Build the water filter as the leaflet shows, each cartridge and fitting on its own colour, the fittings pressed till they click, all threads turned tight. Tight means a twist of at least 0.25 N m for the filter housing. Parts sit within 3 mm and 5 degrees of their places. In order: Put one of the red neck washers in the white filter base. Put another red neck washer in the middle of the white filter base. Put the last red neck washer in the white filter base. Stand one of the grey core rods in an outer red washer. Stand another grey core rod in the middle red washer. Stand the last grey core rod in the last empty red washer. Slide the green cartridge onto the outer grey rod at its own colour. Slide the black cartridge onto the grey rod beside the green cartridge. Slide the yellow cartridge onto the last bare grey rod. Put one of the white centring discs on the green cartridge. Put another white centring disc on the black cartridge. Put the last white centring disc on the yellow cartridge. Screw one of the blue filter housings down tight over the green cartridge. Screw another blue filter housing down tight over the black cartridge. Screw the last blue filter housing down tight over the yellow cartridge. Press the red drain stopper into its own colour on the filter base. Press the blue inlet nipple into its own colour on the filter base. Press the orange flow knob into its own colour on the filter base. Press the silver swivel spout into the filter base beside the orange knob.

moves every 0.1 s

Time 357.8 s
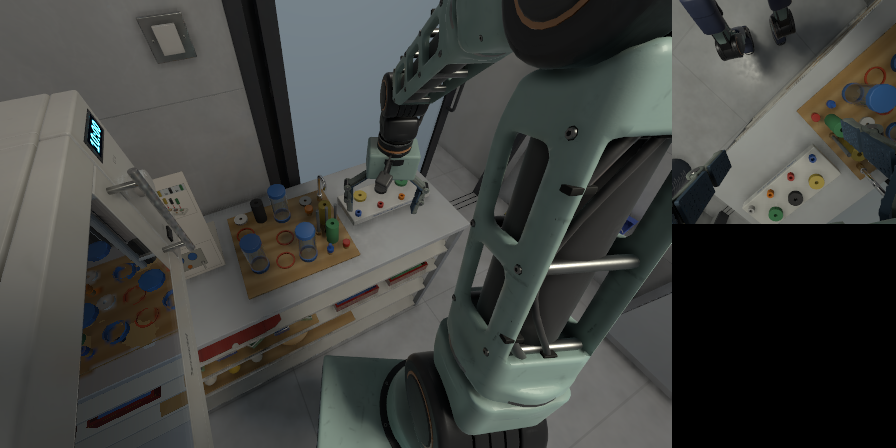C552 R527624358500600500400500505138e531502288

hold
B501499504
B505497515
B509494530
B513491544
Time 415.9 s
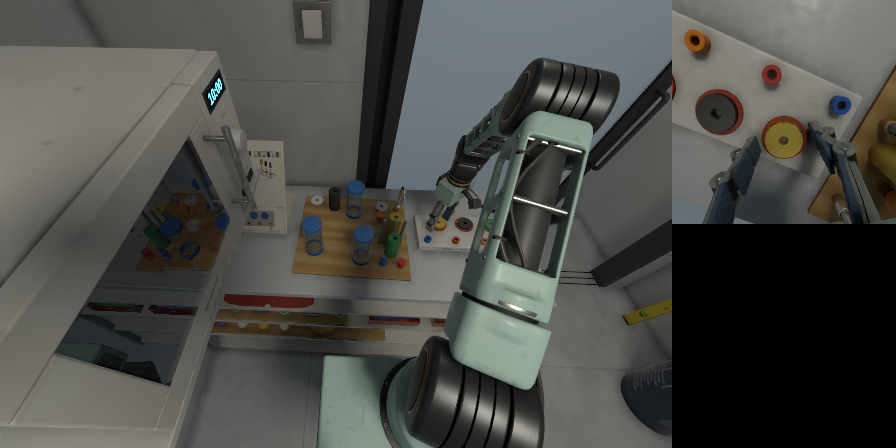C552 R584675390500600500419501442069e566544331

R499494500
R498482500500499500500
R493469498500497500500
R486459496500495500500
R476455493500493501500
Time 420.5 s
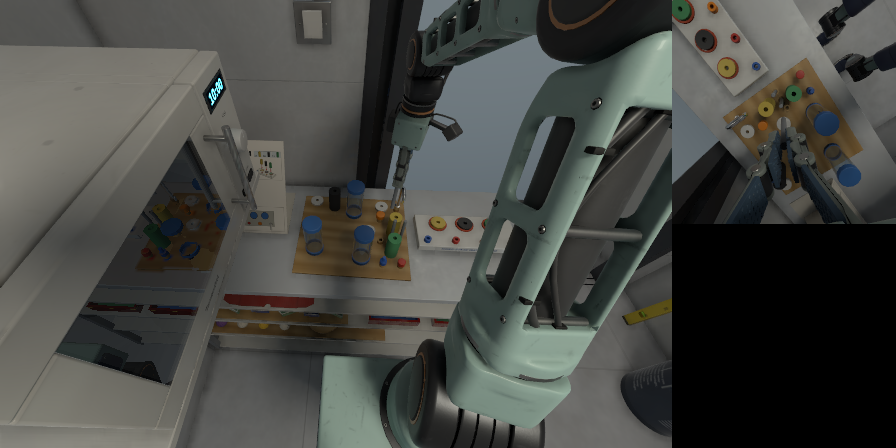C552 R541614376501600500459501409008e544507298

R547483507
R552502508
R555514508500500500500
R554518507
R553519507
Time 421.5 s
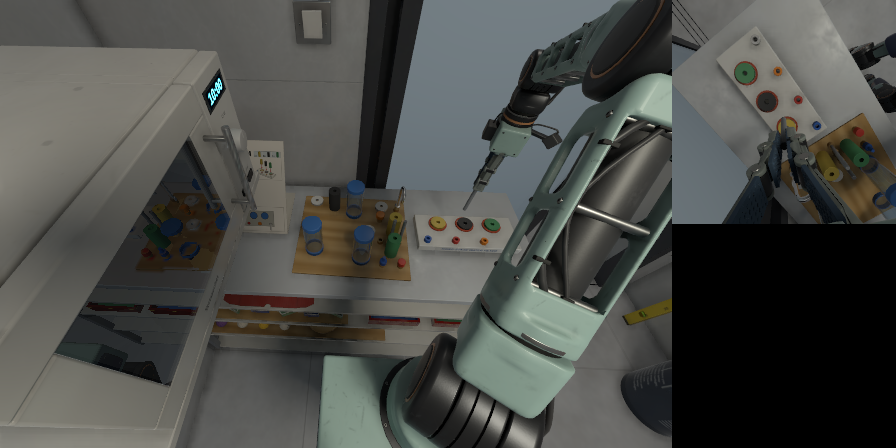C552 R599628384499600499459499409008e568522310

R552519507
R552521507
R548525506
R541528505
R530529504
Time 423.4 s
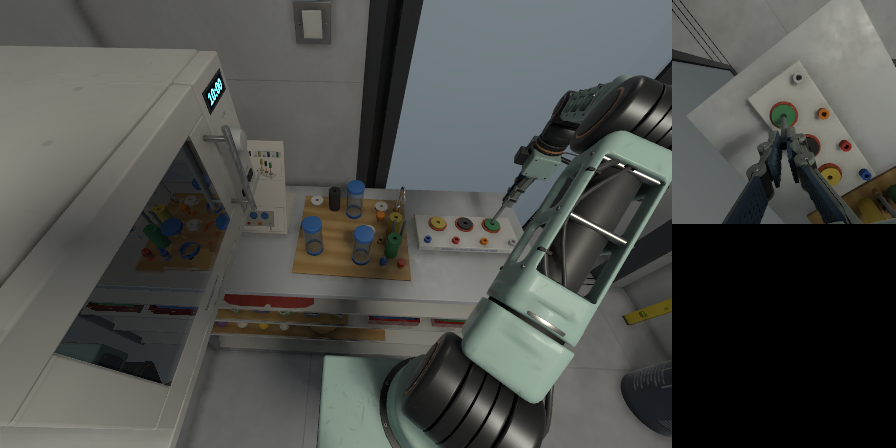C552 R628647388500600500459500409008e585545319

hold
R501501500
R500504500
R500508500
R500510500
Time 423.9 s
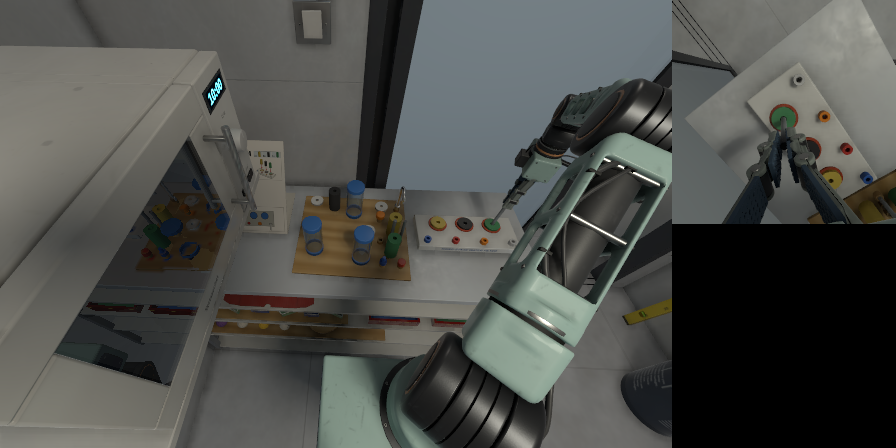C552 R629649387500600500459500409008e586546319

R500509500
hold
hold
R500501500
hold
R500501500500500500521
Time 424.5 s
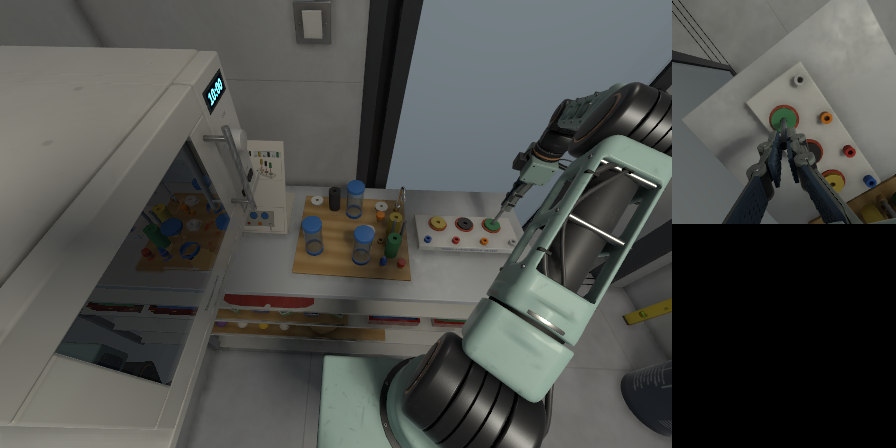C552 R629652387500600500459500409008e586547320

hold
hold
hold
hold
hold
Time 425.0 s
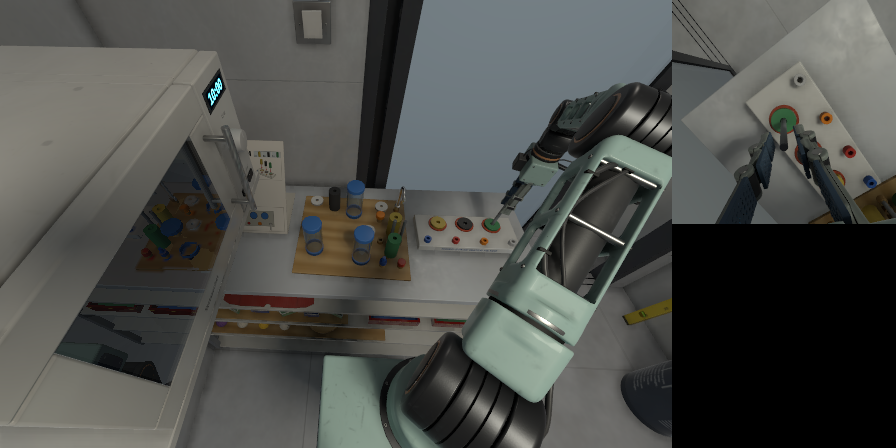C552 R629652387500600500459500409030e586547320

R500494500
R499483500
R494471499
R484464498500498500500
R469468495500496500500
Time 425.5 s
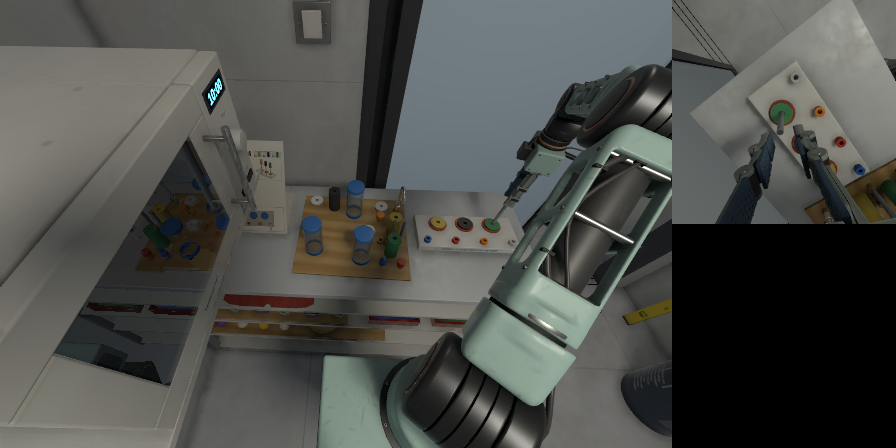C552 R625641387500600500460501408030e583540317

R455481492500495500500
R447494490499494500500
R444499491499494501500
R445499491500494501500
R444500490500493501500
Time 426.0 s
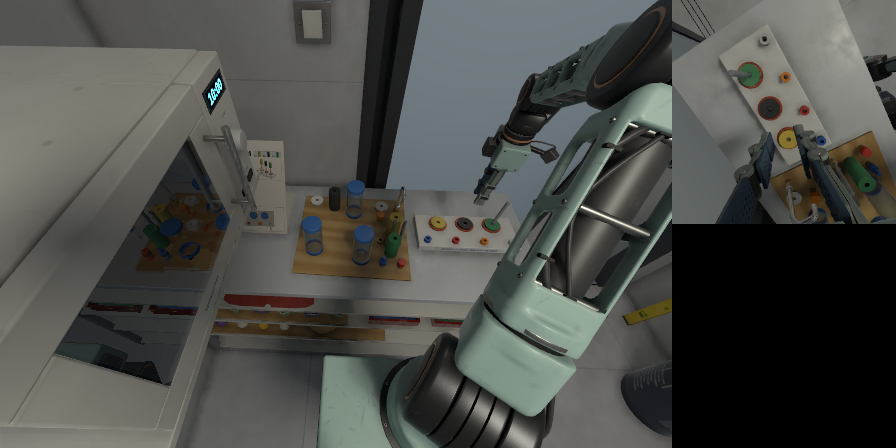C552 R597636382500600501471501404030e570524311

R443500490499493500500
R443500490499494500500
R443501490500494501500
R445502490500493501500
R447508491499494501500
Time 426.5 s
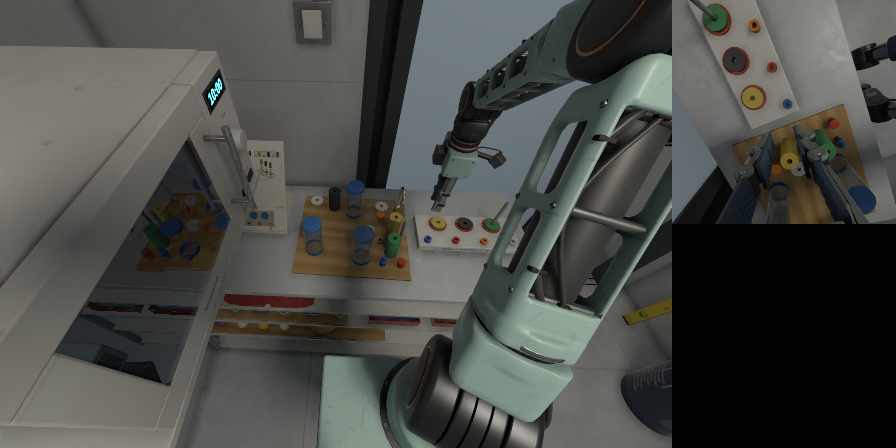C552 R569637377500600501482501402030e557515307

R454517492499495500500
R467524494500496500500
R481526496500498501500
R493520498
R499509500
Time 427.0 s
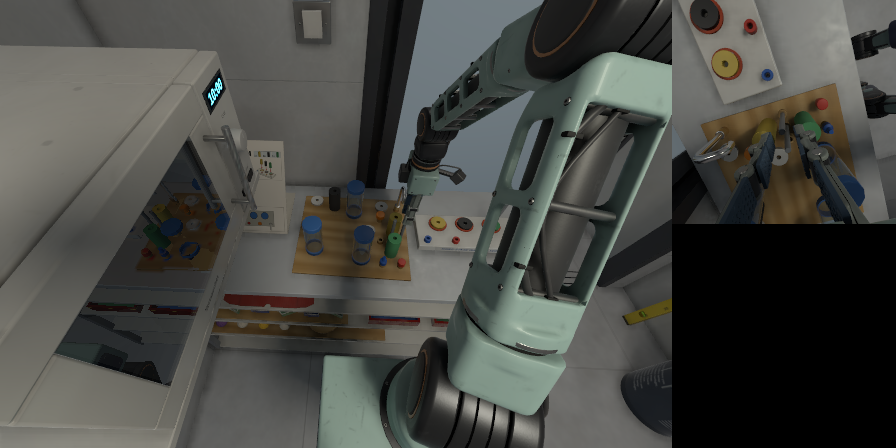C552 R550648374500600500489500401030e552517311

R500502500
hold
hold
hold
R502509501
R503519502
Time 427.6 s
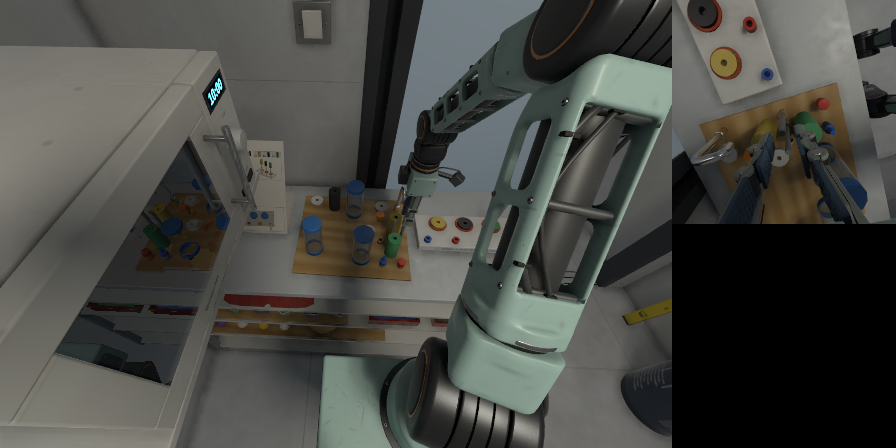C552 R550649374500600501489500401030e553518313

R502522502
R500517501
R499510500
hold
hold
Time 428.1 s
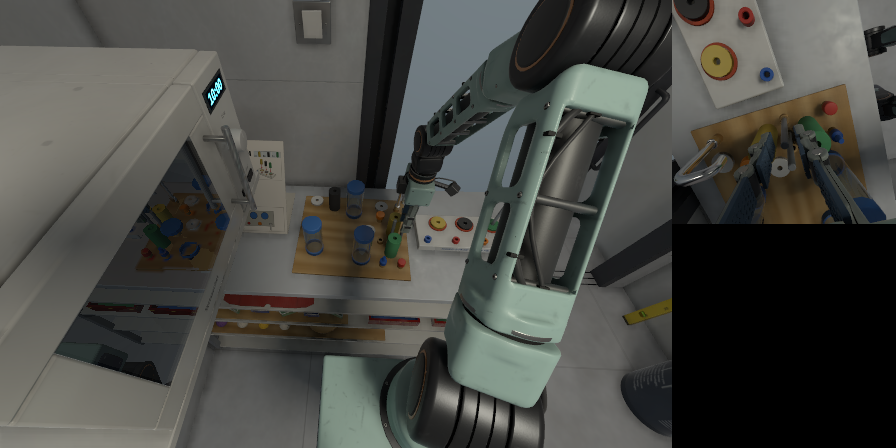C552 R551657375500600500489500401030e554522317

hold
R500500500500500500471
hold
hold
hold
hold
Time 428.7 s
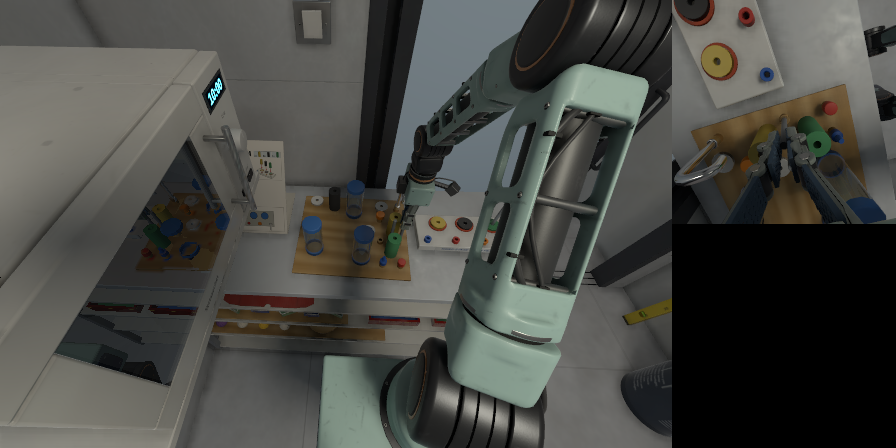C552 R551657375500600500489500401009e554522317

hold
hold
hold
R501493500
R502482500
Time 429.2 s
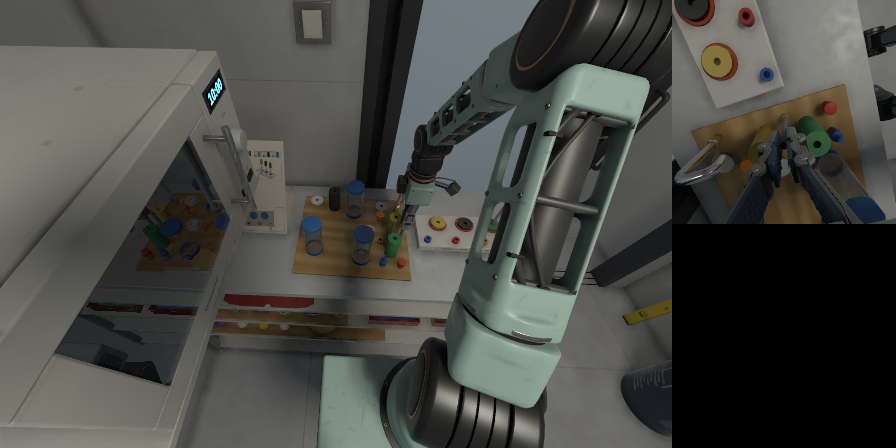C552 R551657374500600500489500401008e554522316

R508469502
R517460505
R530462509
R543472512
R552484514
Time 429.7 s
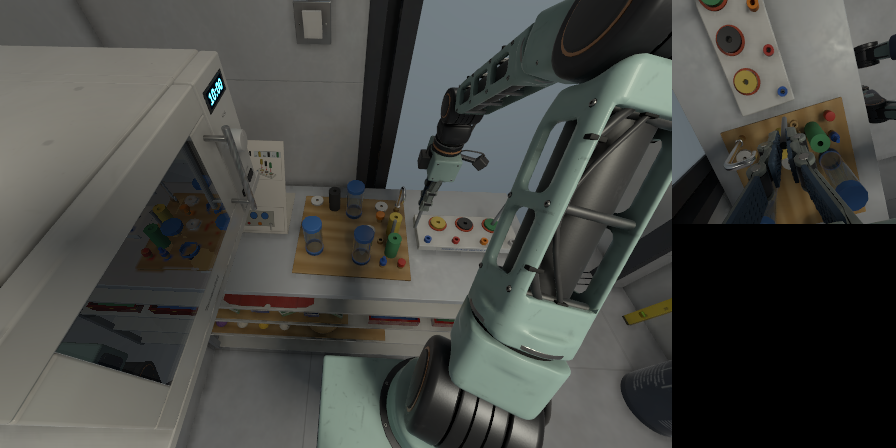C552 R561640377500600500489500401008e558517309

R558492515e520512506
R559498515
R557501515
R554507514
R550516513
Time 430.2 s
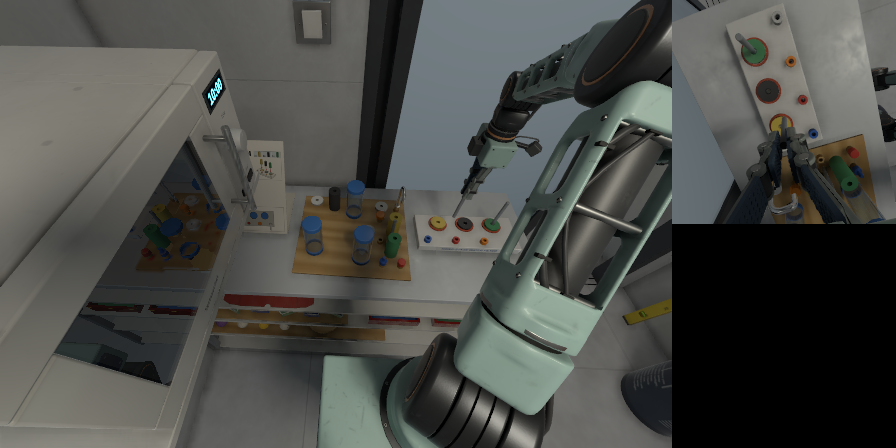C552 R592636385499600500489500401008e571527313

R538523510
R521526505
R508520502
R501509501
hold
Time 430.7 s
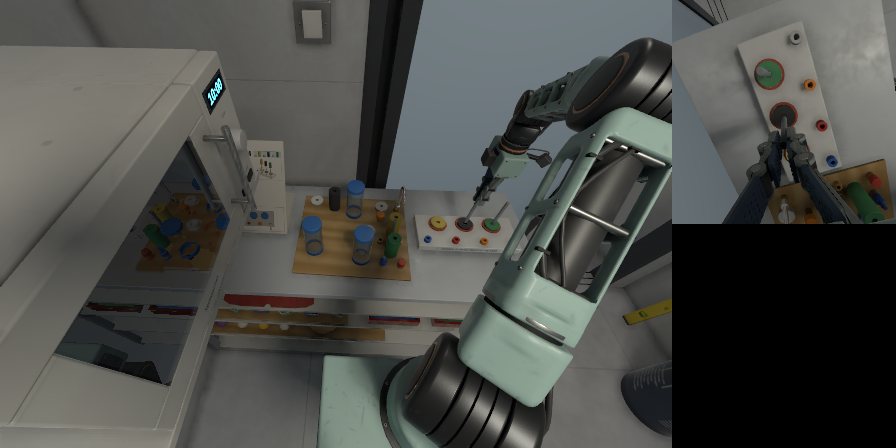C552 R606647389500600500489500401008e577536318

hold
hold
R501500500500499500500
R502501500
R502501500
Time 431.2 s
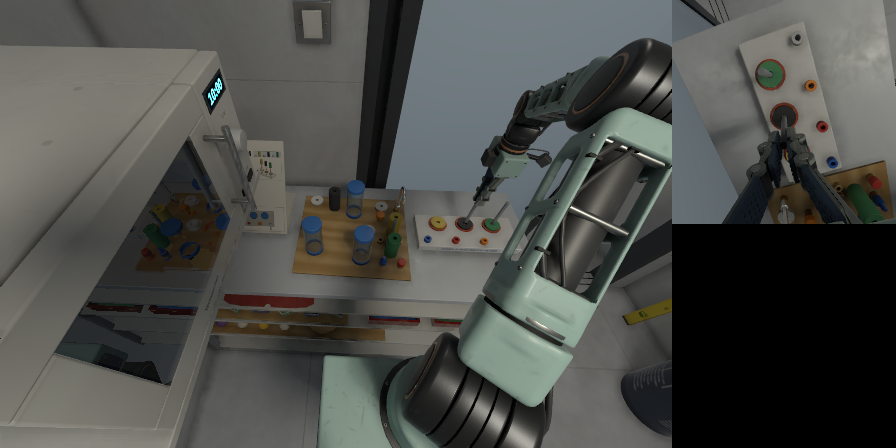C552 R607648389500600500490500401008e578536318

R501501500
R500504500
R500508500
R500510500
R500509500
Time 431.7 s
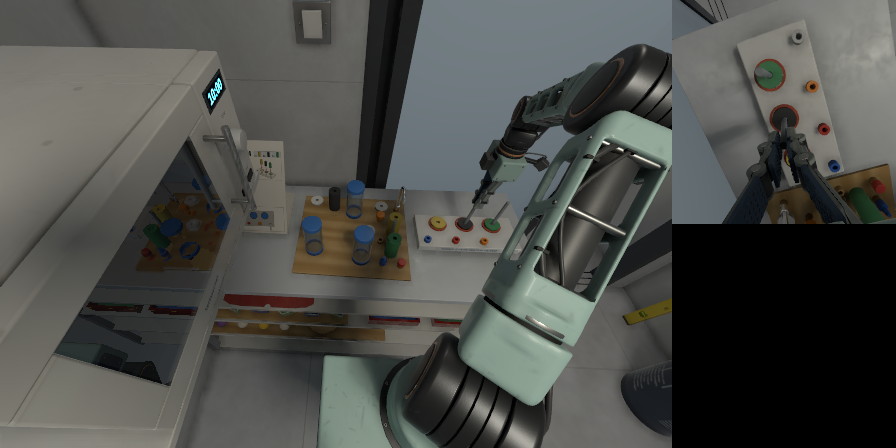C552 R607651389500600500490500401008e578538319

R500505500
hold
hold
hold
R500501500
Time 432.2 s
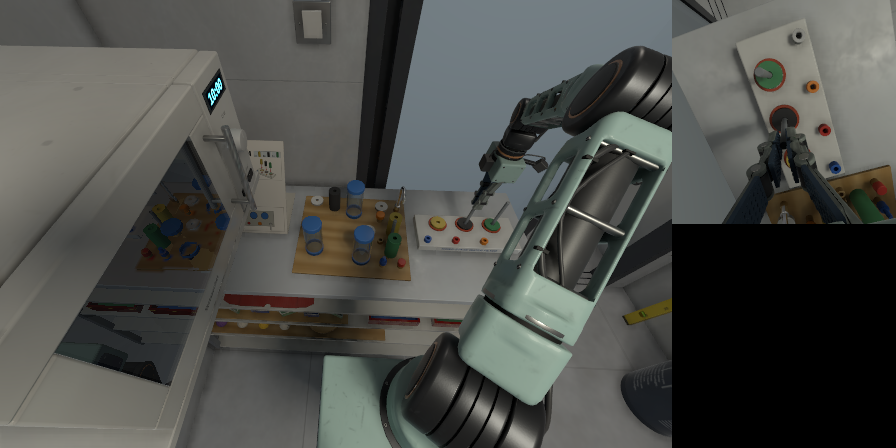C552 R607652389500600500490500401008e578538319

hold
hold
R500501500500500500522
hold
hold
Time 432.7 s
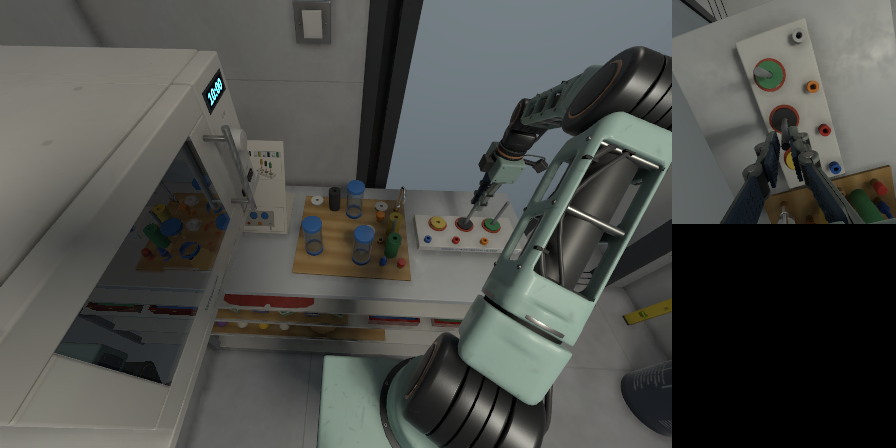C552 R607652389500600500490500401021e578538319

hold
hold
R500500500
R500494500
R499484500
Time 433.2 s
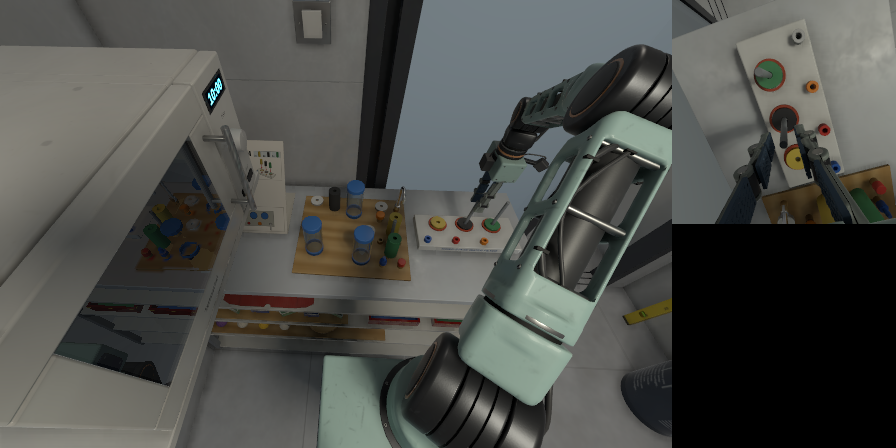C552 R607650389500600500490500401031e578538319

R492474498
R481468496
R468472493
R457484491
R449494490
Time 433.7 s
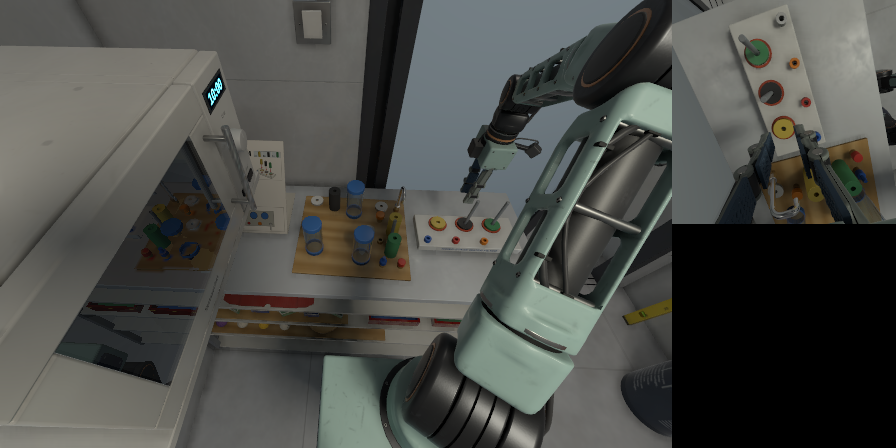C552 R593638386500600501490501401031e570526313

R447498489
R446498488
R447498488
R447500488
R446502488
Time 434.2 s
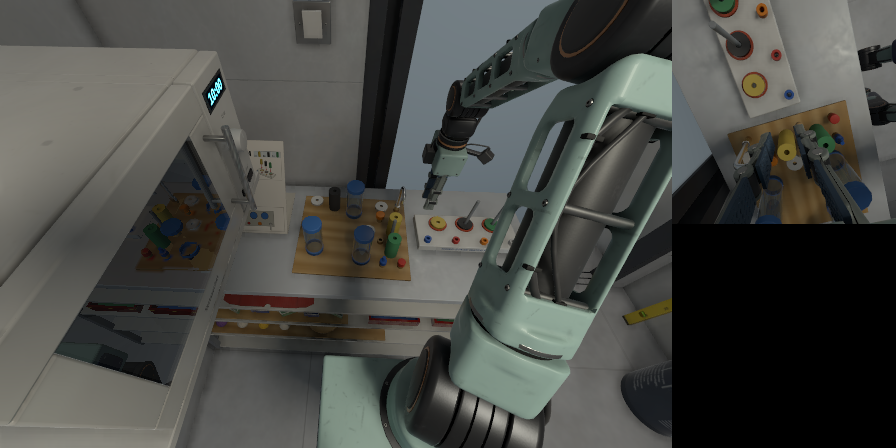C552 R561637379500600501490501401031e556517309

R450508489
R456516491
R468523493
R483525496
R494519498
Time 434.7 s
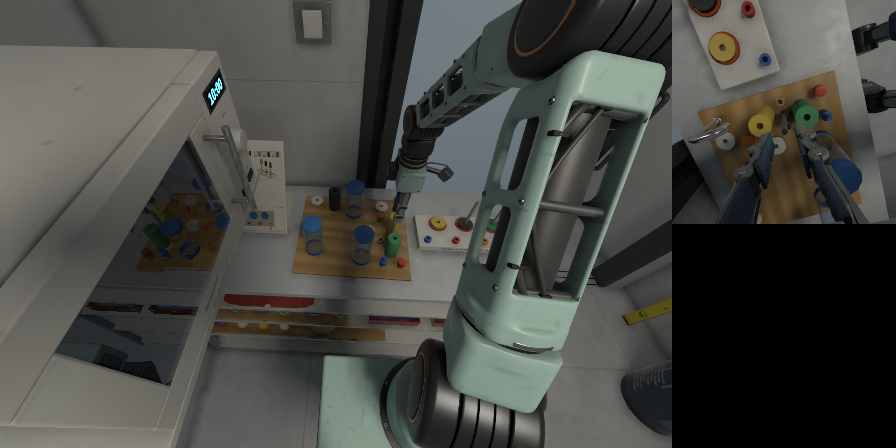C552 R544647375500600500490500401031e549517312

R499508500
hold
hold
hold
hold
R501509500
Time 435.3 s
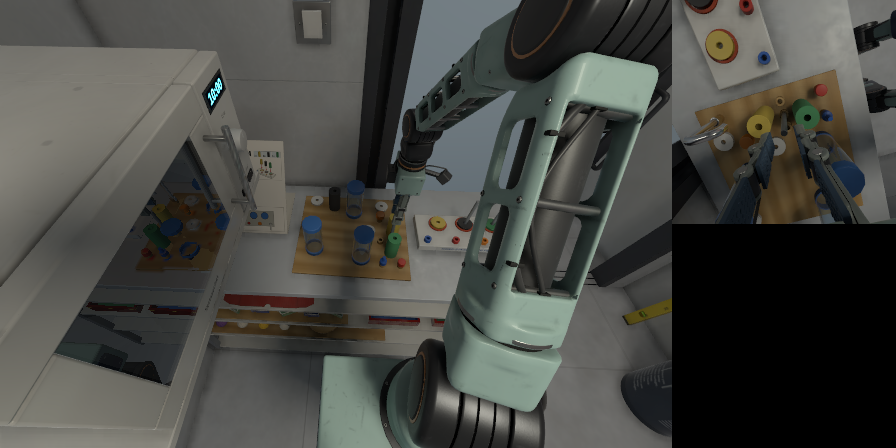C552 R543649375500600500490500401031e549518313

R502519500
R501522500
R500517500
R500510499
hold
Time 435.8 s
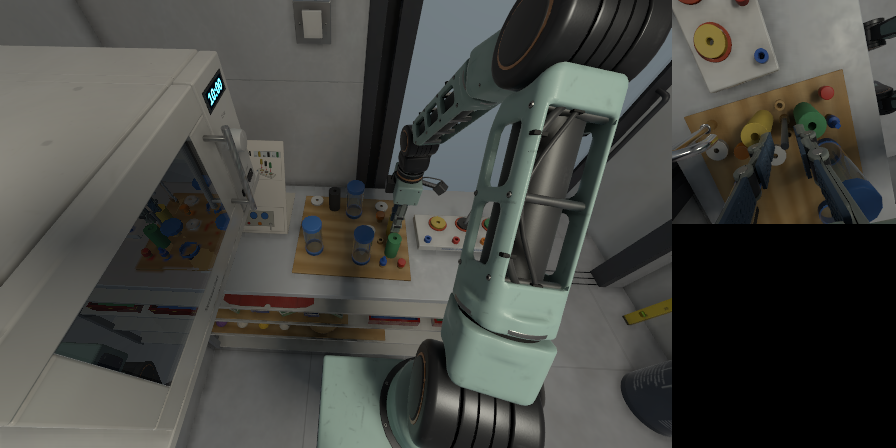C552 R544658375500600500490500401030e550522318

hold
hold
hold
R500500500500501500470
hold
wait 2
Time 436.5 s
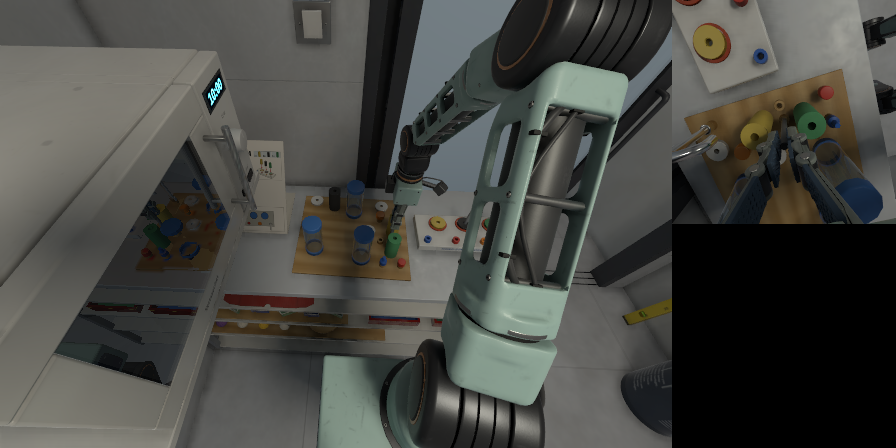C552 R544657375500600500489500401009e550522318

hold
hold
R500498500
R500489500
R500478500
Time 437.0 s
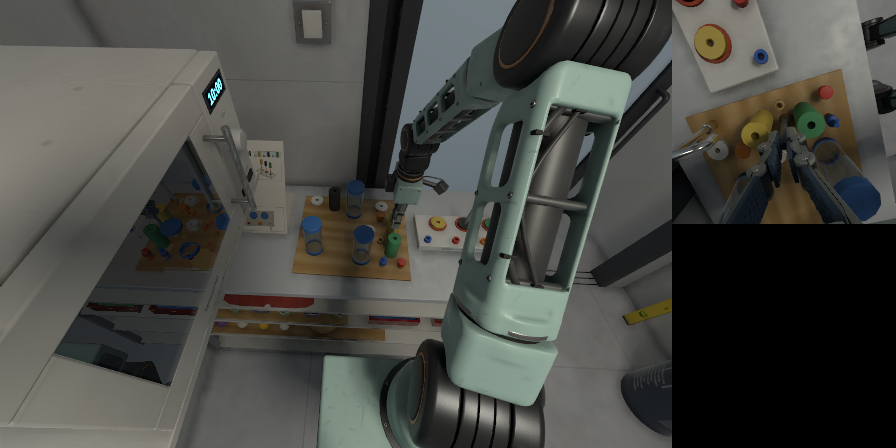C553 R544655375500600501489501401008e549521317

R500466500
R500457501
R502451501
R507450503
R522465509
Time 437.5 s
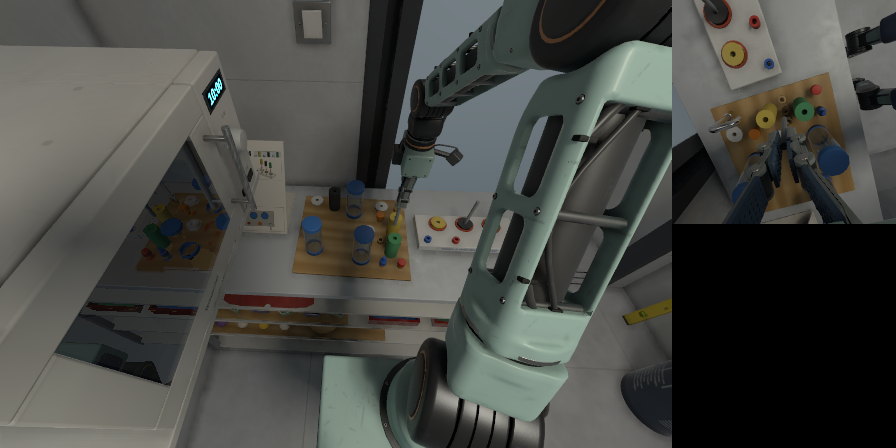C552 R545632376500600501489501401008e548511304

R538485515
R548502518
R550513518
R549519517
R547522516
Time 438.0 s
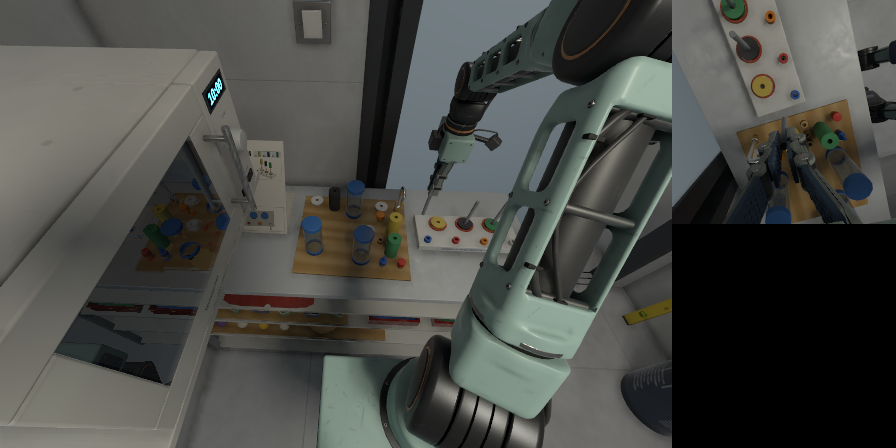C552 R569632384499600499489499401008e559519311

R541526514
R534529512
R520527508
R510523504
R504513501
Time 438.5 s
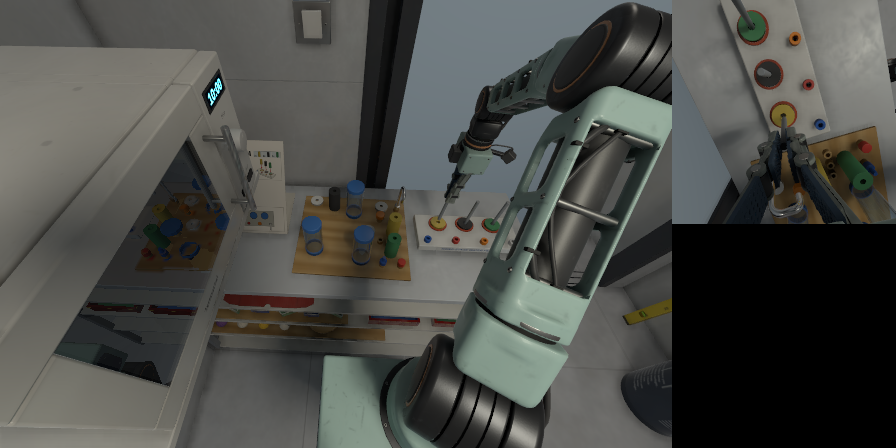C552 R584645390499600500489500401008e568530319

R501504500
hold
R499500500
hold
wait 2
R500501500
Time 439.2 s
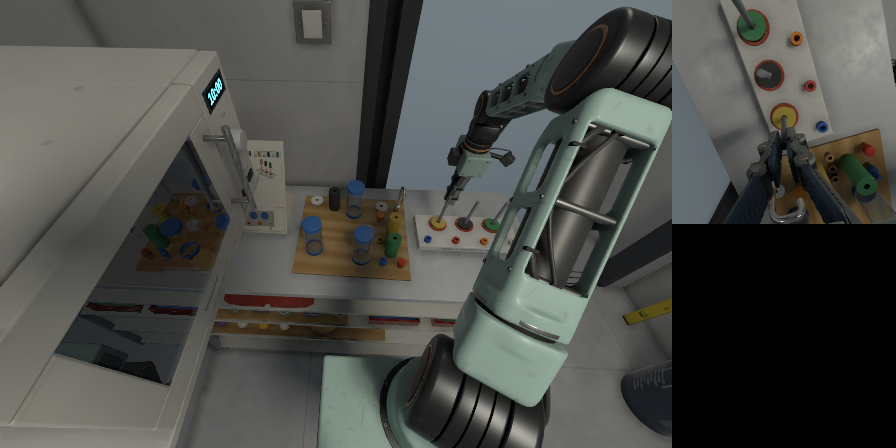C552 R585648390500600500489500401008e568530319

R500505500
R500508500
R499509500
R499508499
R500505499
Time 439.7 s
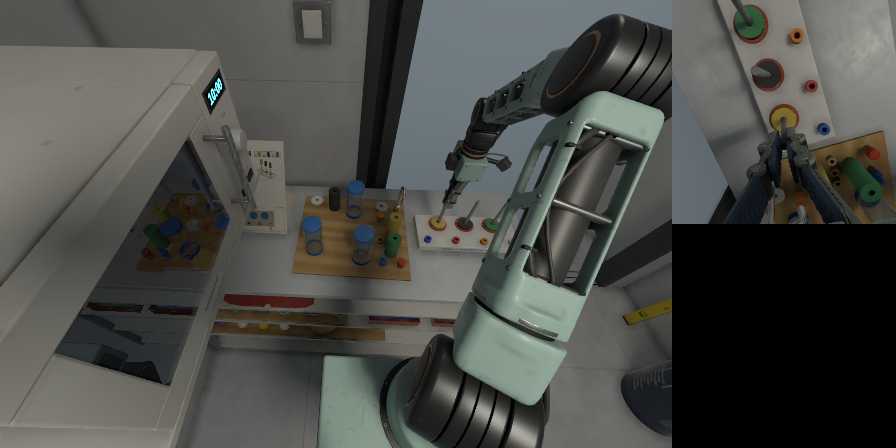C552 R585652390500600500489500401008e568532320

hold
hold
R500500500
hold
hold
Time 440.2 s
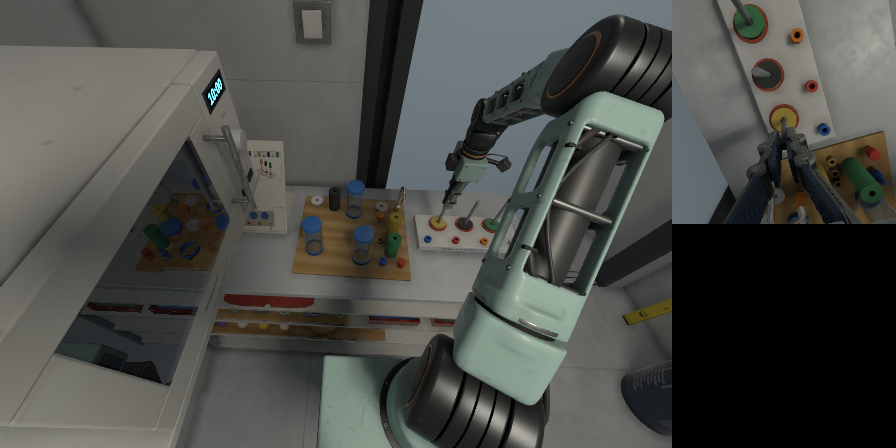C552 R585652390500600500489500401008e569532320

hold
hold
hold
hold
hold
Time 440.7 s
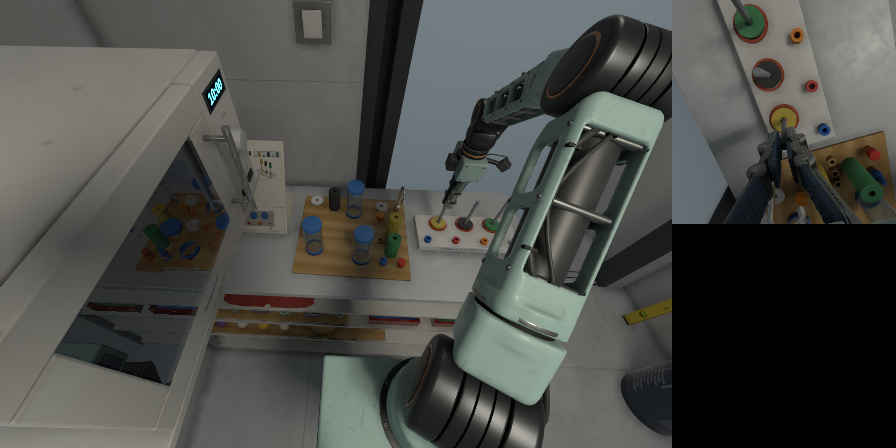C552 R585652390500600500489500401008e569532320

hold
hold
hold
hold
hold
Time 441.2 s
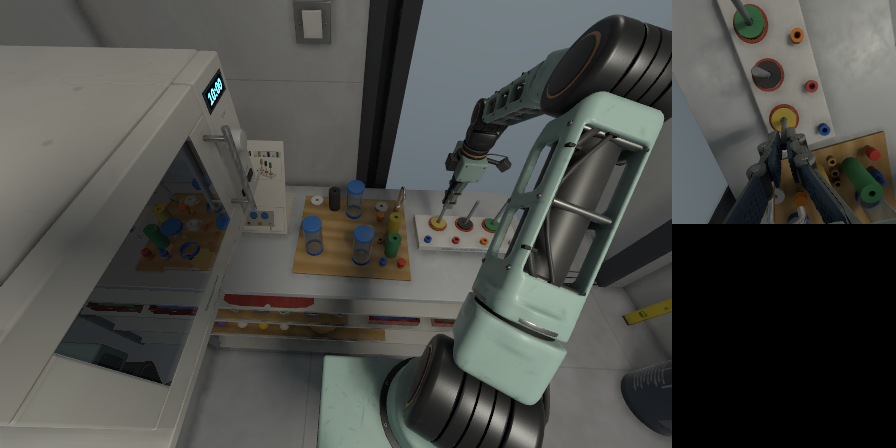C552 R585652390500600500489500401008e569532320

hold
hold
R500500500500499500540
R500500500500499500540
R500500500500500500540
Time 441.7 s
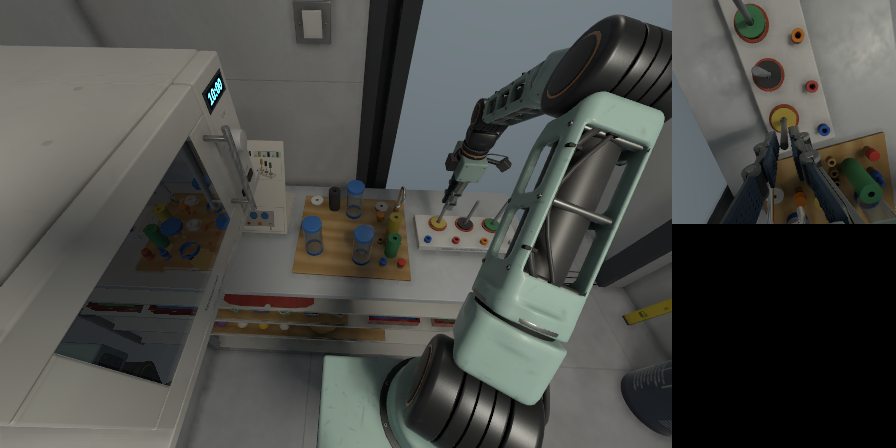C552 R585652390500600500490500401023e569532320

R500500500500500500539
hold
hold
hold
hold
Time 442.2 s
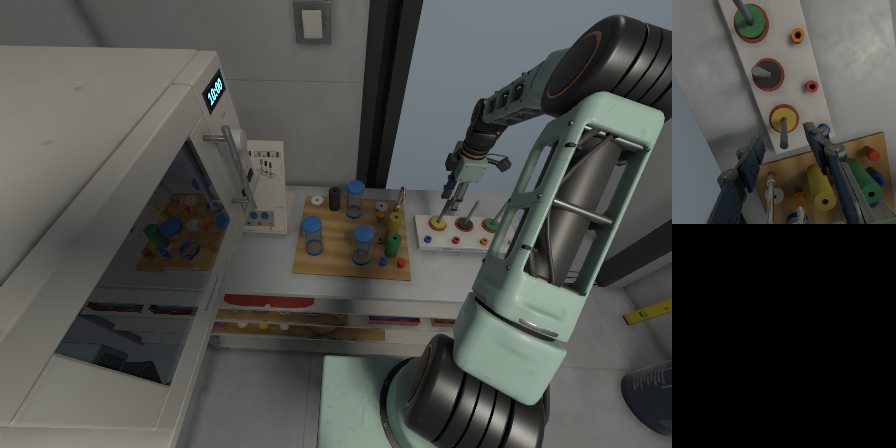C552 R585652390500600500490500401056e569532320

R500498500
R499489500
R496479498
R489471493
R480471488
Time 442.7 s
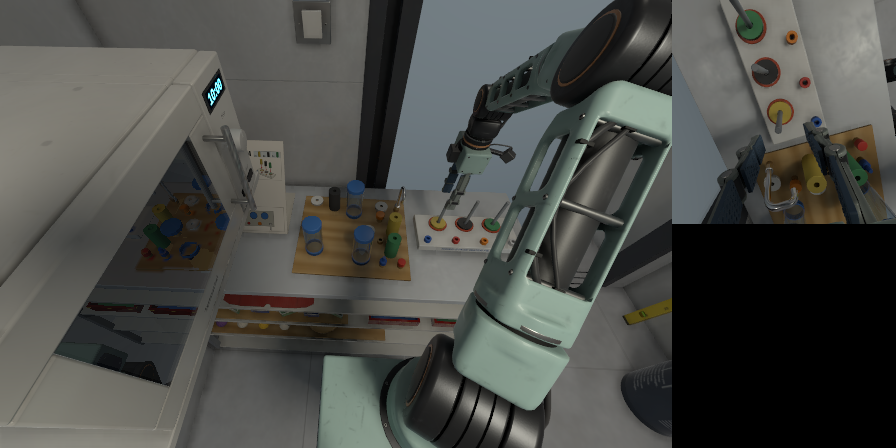C552 R581642388500600501490501401056e566527316

R468481481
R459494476
R457505474
R457512474
R458516474
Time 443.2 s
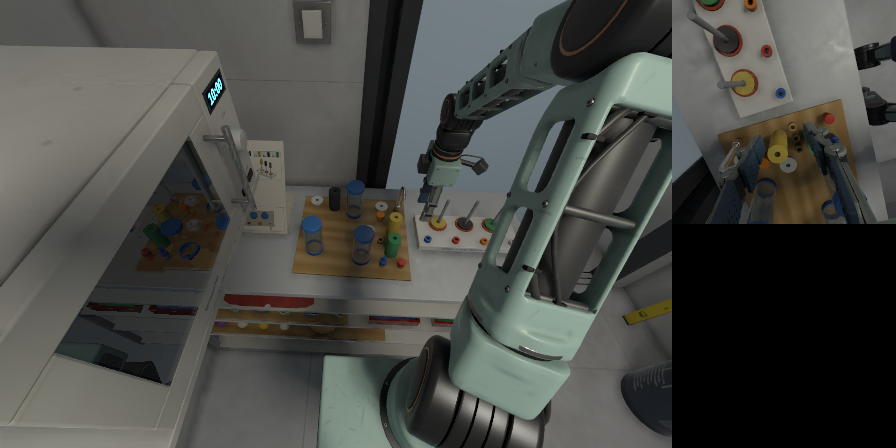C552 R559642374500600501490501401056e556516308

R459518475
R465522479
R472526483
R483526489
R492522494
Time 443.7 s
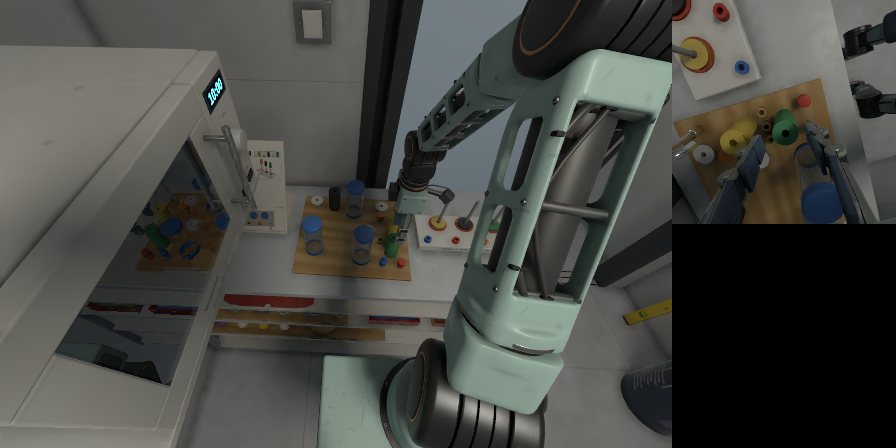C552 R544654365500600501490501401056e549516311

R497511498
hold
R500500500500501500500
hold
hold
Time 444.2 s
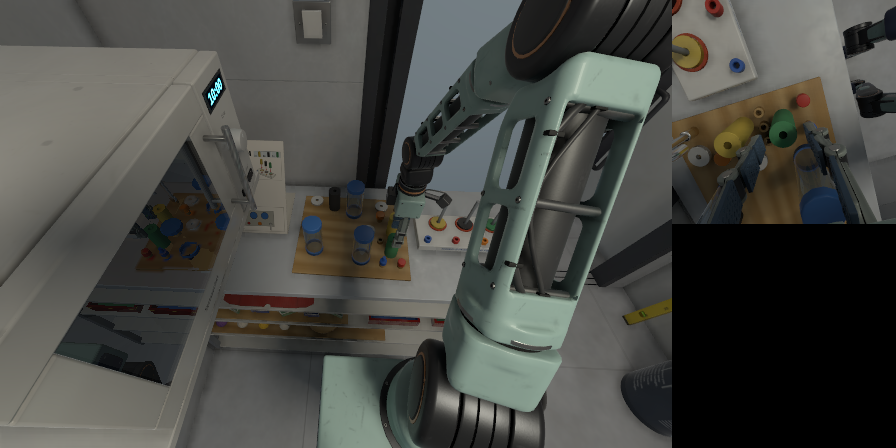C552 R543657365500600501489500401056e549517313

R501509501
R501519502
R500521501
R500517501
R500509500
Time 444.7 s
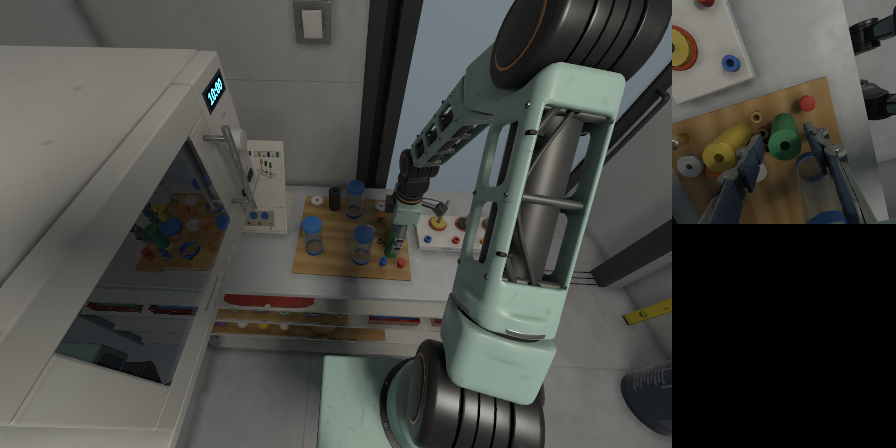C552 R543666365500600500489500401056e549522318

R500503500
hold
hold
R500500500500500500478
hold
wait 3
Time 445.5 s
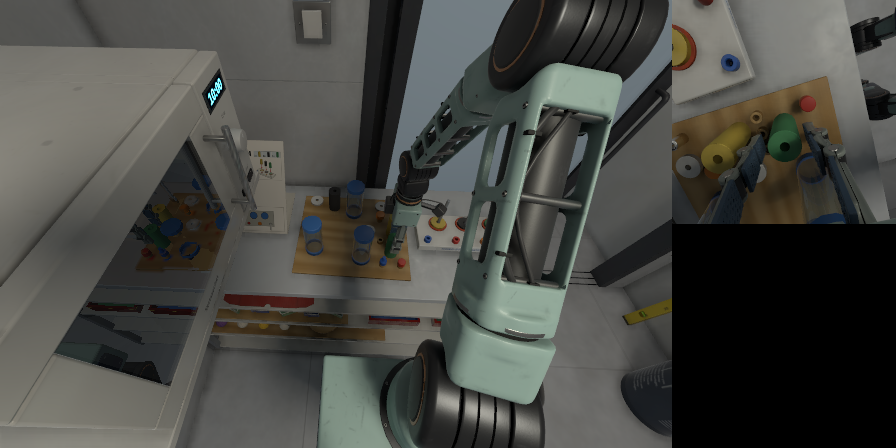C552 R543666365500600501489501401051e549523319

hold
hold
hold
R501498500
R501488500
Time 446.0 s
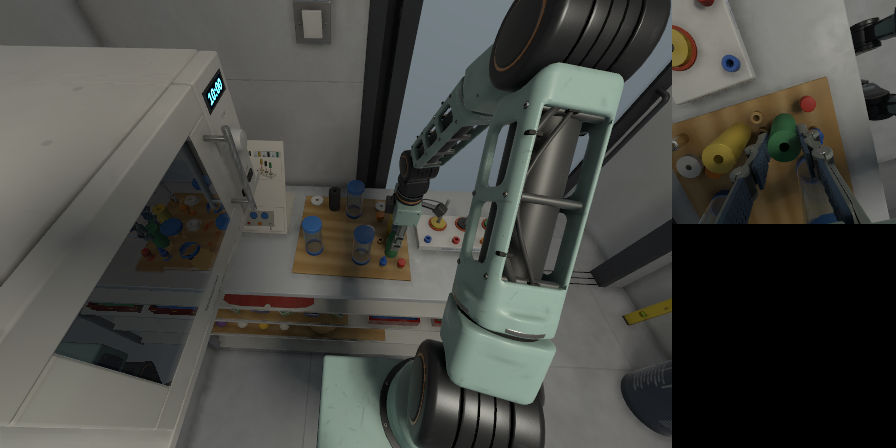C552 R544665365500600500489500401037e549522318

R503475501
R511463504500503500500
R520458506500505500500
R532458509500508500500
R541464511499510500500
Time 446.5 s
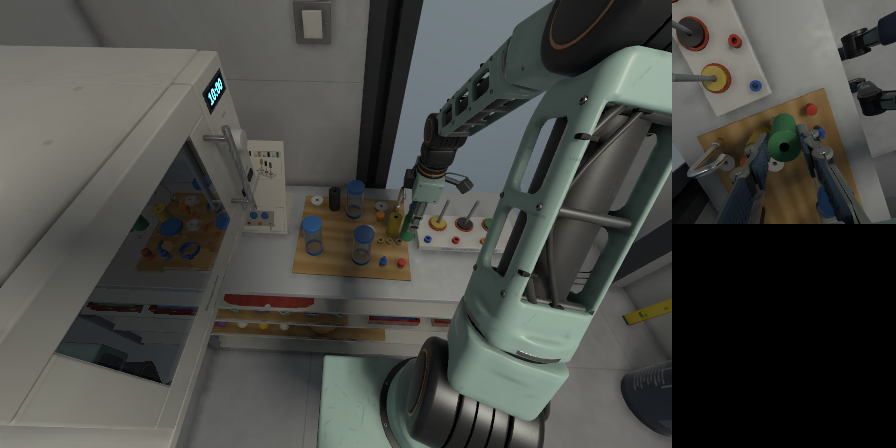C552 R555645368500600501480501402037e552514307

R548472514499512500500
R552477515500513500500
R553479514500513500500
R553479514500513500500
R554479514500513500500
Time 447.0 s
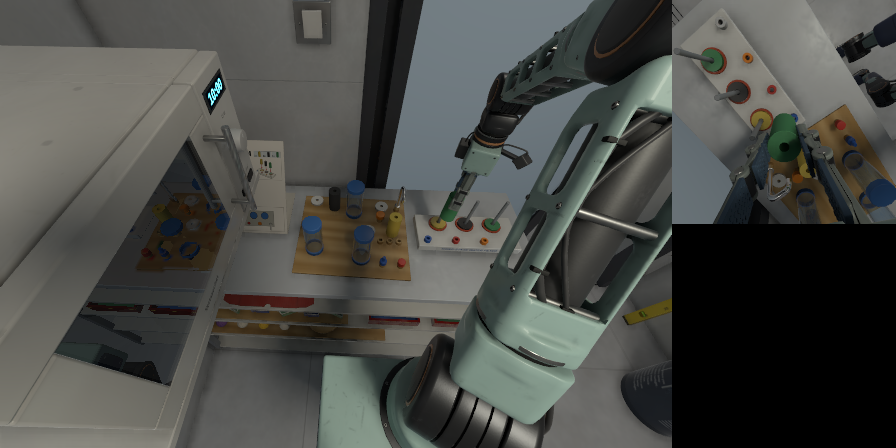C552 R583631376499600500456500410037e561515305

R554479514500513499500
R553479514500513499500
R552480514501513499500
R554481515501513500500
R553486514500513500500
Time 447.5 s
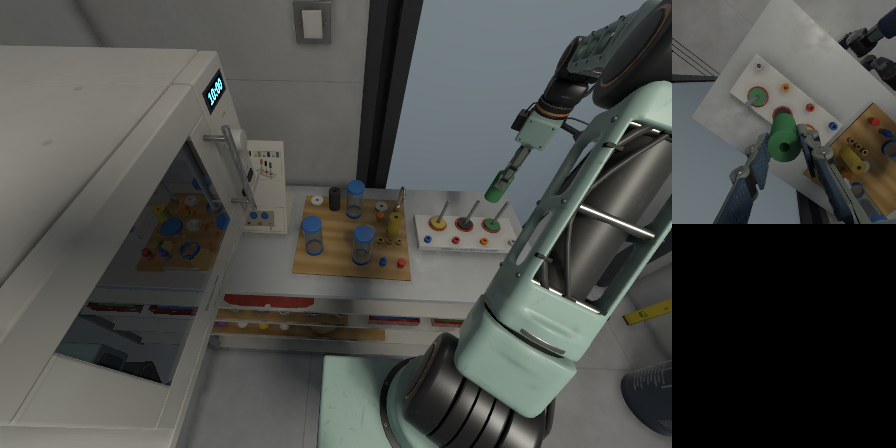C552 R613620383499600500435499424037e571524310

R548501513500512499500
R541515511500510499500
R526524508501506499500
R511525504501503499500
R502515501
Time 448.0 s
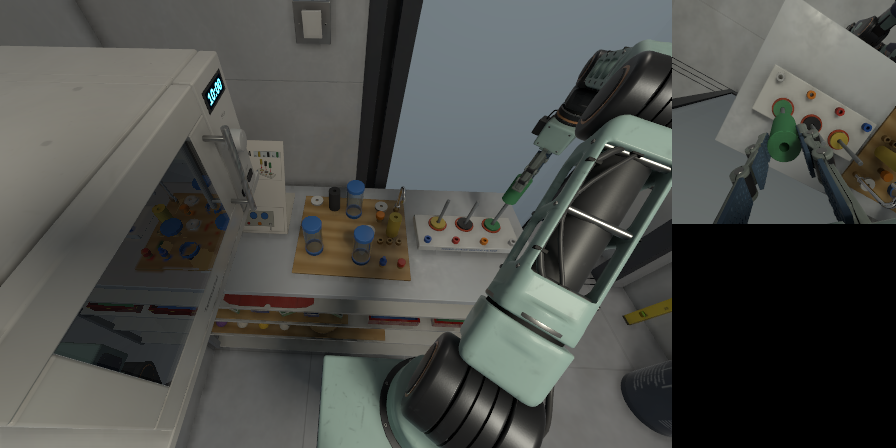C552 R628628387499600500426499433037e581538317

R500505500
hold
hold
hold
R500500499
hold
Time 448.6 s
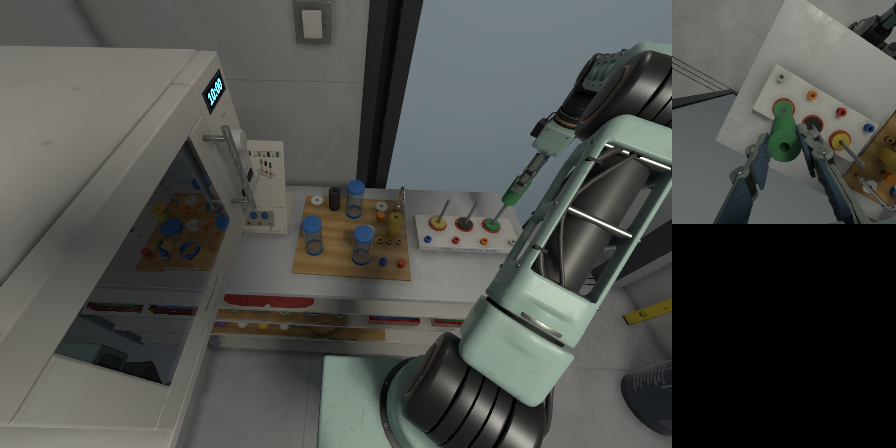C552 R628630387500600500426500433037e581538317

R501500499
R501501500
R500503500
R500506500
R500507500
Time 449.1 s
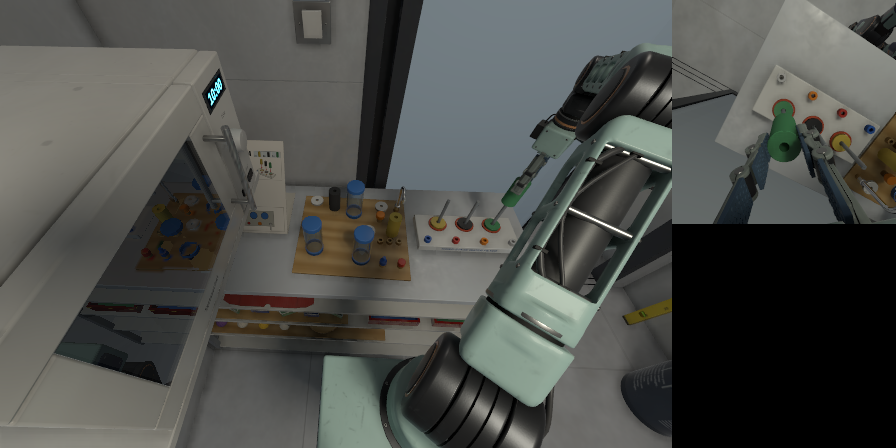C552 R628631387500600500426500433037e581539317

R500506500
R500503500
hold
hold
hold
